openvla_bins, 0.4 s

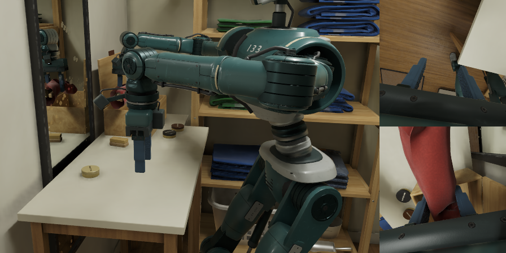R -254 -137 1576, -9 95 31, -98 -14 13, 42. L -101 73 848, -2 95 31, 8 -31 95, 60. Base. Camera 542, 2 -95 -30

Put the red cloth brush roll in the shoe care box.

124 114 177 127 129 128 77 128 128 128 128 128 128 138 128 128 128
